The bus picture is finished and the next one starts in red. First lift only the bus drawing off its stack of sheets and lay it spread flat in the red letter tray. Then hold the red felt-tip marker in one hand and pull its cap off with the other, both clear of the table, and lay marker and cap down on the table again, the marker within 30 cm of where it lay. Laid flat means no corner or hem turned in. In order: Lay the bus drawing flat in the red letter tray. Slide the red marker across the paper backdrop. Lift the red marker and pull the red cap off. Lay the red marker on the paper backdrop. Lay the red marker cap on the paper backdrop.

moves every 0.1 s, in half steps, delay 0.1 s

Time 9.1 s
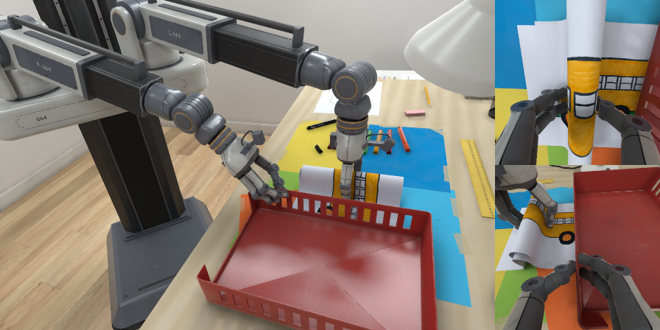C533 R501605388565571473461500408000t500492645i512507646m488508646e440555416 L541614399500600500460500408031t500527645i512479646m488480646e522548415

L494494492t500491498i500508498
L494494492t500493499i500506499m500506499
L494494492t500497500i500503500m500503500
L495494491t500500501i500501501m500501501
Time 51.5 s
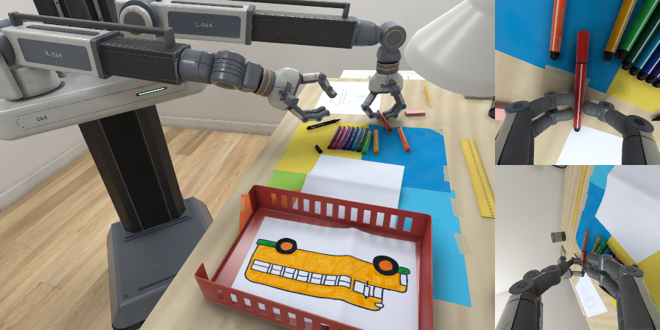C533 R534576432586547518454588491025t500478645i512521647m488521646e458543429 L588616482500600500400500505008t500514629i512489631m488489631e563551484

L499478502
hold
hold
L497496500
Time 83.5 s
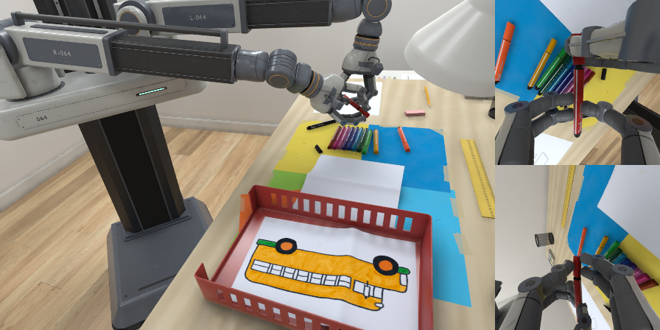C533 R558589441580559515442581489008t500487646i512511647m488512648e485549437 L556592459478597495404478481006t500512629i512489630m488490630e545531468

Rt500508496i500495497m500494497
Rt500509496
Ri500495498
Rm500494497
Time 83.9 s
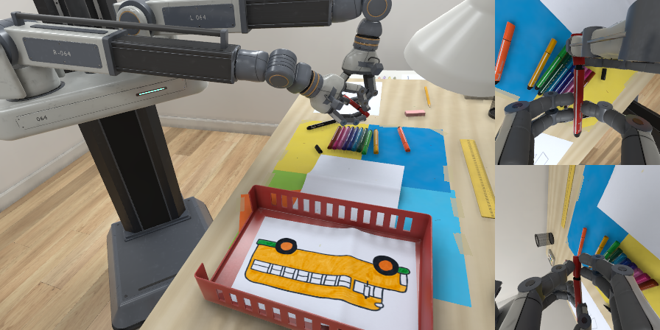C533 R558589441580559515442581489006t500488645i512510646m488511647e485549437 L556592459478597495404478481006t500512629i512489630m488490630e545531468

Rt500507497
hold
hold
Rt500504499i500497499m500497499
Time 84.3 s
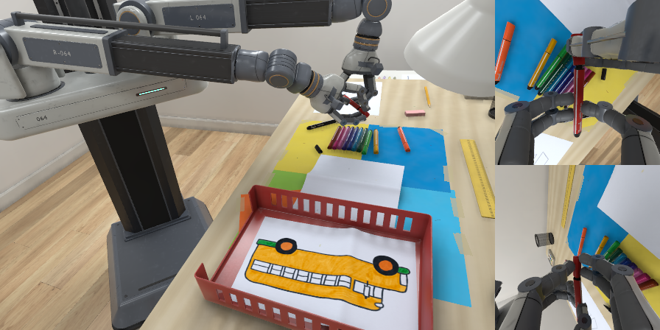C533 R558589441580559515442581489006t500488645i512510646m488511646e485549437 L556592459478597495404478481006t500512629i512489630m488490630e545531468

R499498502t500501500i500499500m500500501
Rt500498500i500502500m500501500
Rt500497500i500503500m500503500
Rt500497499i500504499m500503499
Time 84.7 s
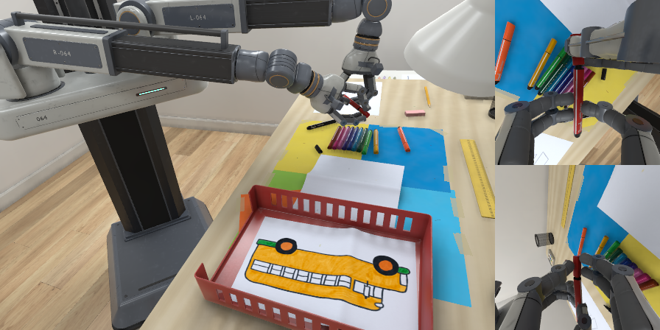C533 R558589441580559515442581489009t500486645i512512647m488512647e485549437 L556592459478597495404478481006t500512629i512489630m488490630e545531468

Ri500503500
Rt500499500i500503500m500502500
Rt500499500
Rm500501500
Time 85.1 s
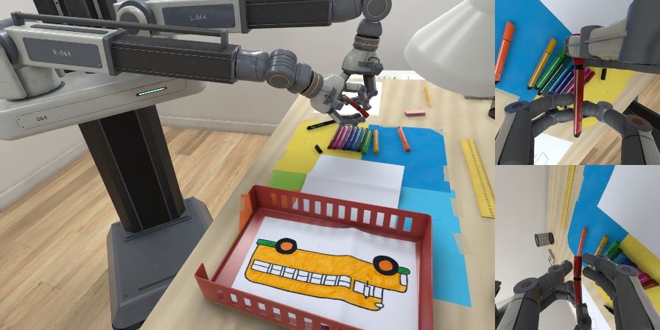C533 R558589441580559515442581489014t500484645i512515646m488515646e485549438 L556592459478597495404478481006t500512629i512489630m488490630e545531468

hold
R500498500m500501500
R502498501
R502500501
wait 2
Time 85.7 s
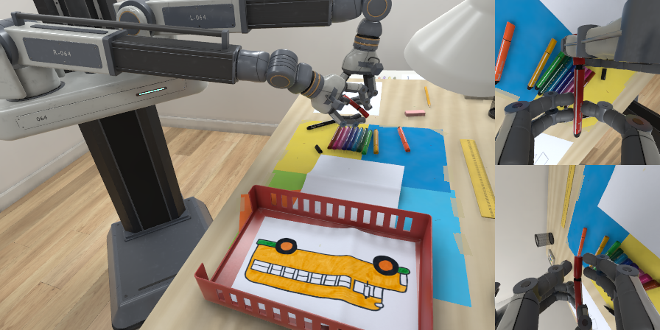C533 R559590441580559515442581489016t500483645i512516646m488516646e486549438 L556592459478597495404478481006t500512629i512489630m488490630e545531468

hold
Rt500504500i500496500m500495500
hold
Ri500496500m500495500
Rt500499500i500495500m500495500
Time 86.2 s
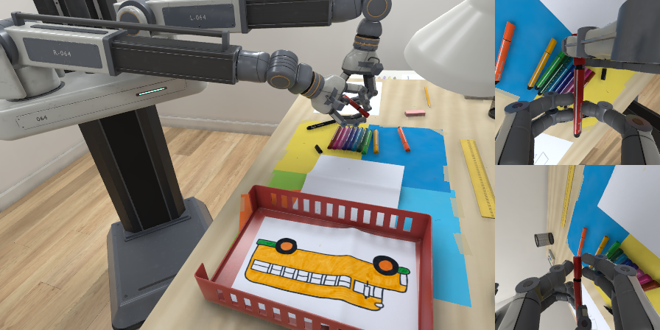C533 R559590441580559515442581489010t500486645i512513647m488513647e486550438 L556592459478597495404478481006t500512629i512489630m488490630e545531468

Rt500502499i500498499m500498499
Rt500506498i500497498m500497498
Rt500509497i500497498m500497498
Rt500508497m500496498
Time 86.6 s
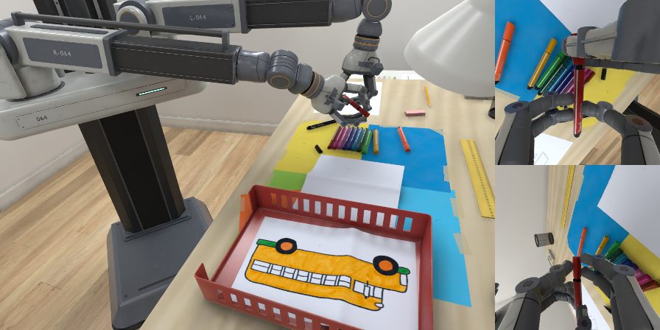C533 R559590441580559515442581489009t500486645i512512646m488512646e486550438 L556592459478597495404478481006t500512629i512489630m488490630e545531468

Ri500495498m500495498
Rm500494498
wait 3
L497496503
R498496499 L496496507
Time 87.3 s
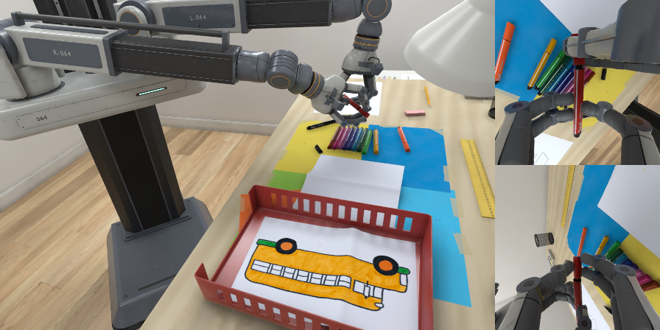C533 R559590441580559515442581489008t500487645i512512646m488512646e486550438 L556592459478597495404478481006t500512629i512489630m488490630e545531468

R500496497 L497496513
L496498517
R498496496 L495498519
R498496496 L494498516
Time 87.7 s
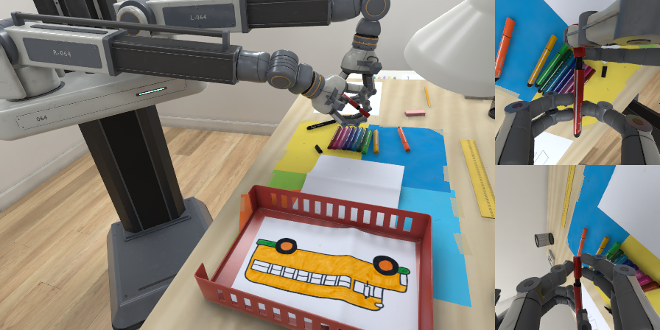C533 R559590441580559515442581489008t500487645i512512646m488512646e486549437 L556592461478597495404478481006t500512629i512489630m488490630e544531470

L494496513
R498498499 L495496509
L496496507
hold
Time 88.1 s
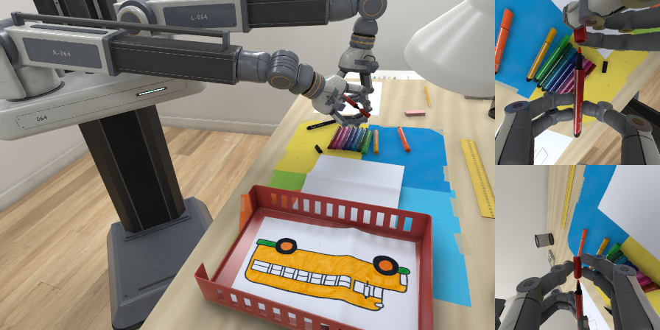C533 R559590440580559515442581489008t500487645i512512646m488512646e486549437 L555592464478597495404478481006t500512629i512489630m488490630e543531472

hold
hold
R495498493499500502500t500507497 L500498510t500492496i500511493m500509494
R490498487498498506500i500494498m500494498 L503500521501502498500t500494497i500509494m500508495
R477502487496498515500 L523510529499506494500t500495498i500508495m500507496
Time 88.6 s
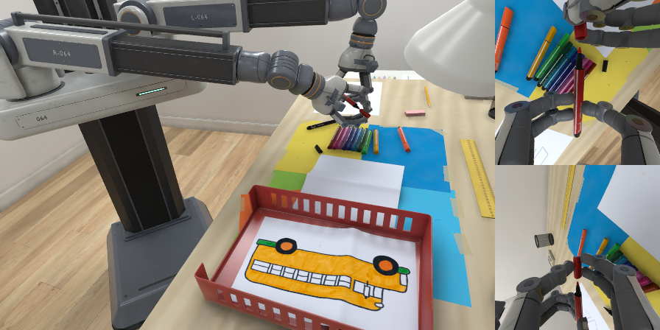C533 R559590440579559515442581489008t500487645i512512646m488512646e486549436 L555592465478597495404478481006t500513629i512489630m488490630e543531473

R461506491495498522500 L545520530500510490500t500495498i500506496m500505496
R445510494493498531500 L570530532501514486500t500495498i500505497m500505497
R438512493492496535500 L584534530501518483500t500496498m500504497
R435514493491496536500 L591538531502520481500m500504498
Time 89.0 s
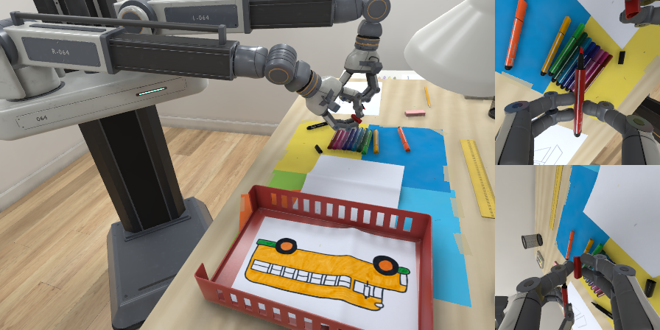C533 R552592438570570514431571485008t500487645i512512646m488512646e485545435 L564597471483599497402483487007t500514630i512490630m488490629e549534477

R433516494489496538500 L591540531502520481500i500504498
R434514495489496538500 L585546529502518481500m500503498
R434514495491496539500 L572552526501516483500
R434516495491496539500 L545556514
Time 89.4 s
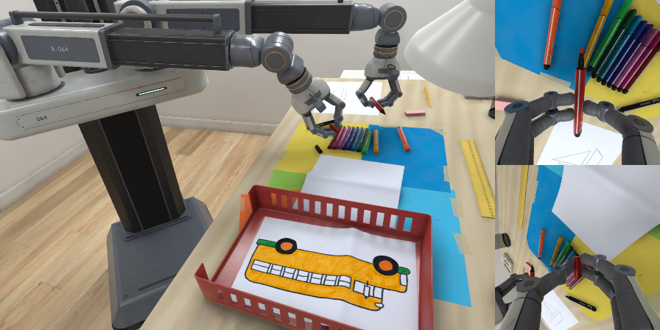C533 R538596436549587510416550479008t500487645i512512646m488512646e484540436 L583606477495600500400495500008t500514630i512489630m488490629e560541481

R434516495491496539500 L518554507499504494500
R436516496489496538500 L502542501
R436518496491496536500 L497526500
R437528498491494536500 L498516499
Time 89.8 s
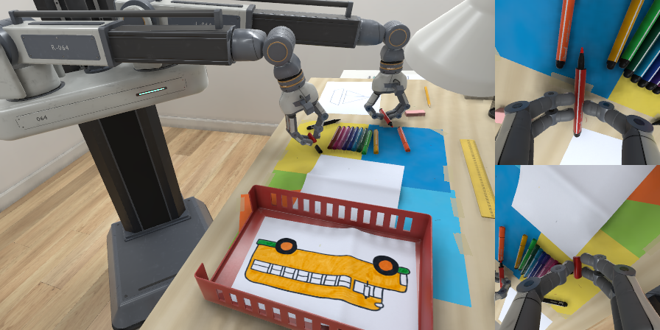C533 R524600435524597505407524474008t500487645i512512646m488512646e485538437 L589617479500600500400500505008t500514630i512489630m488489629e564551482

R443538497492496535500 L498512499
R463548498494498523500
R481552498 L499500502
R494542501500500503500
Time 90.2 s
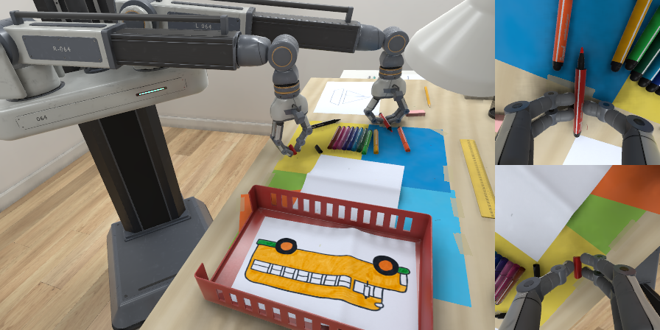C533 R513608434502600500404502471008t500487645i512512646m488512646e487543439 L589620479500600500400500505008t500514630i512489630m488489629e564553482

R499528502
R500516500
R500512500
R498508499
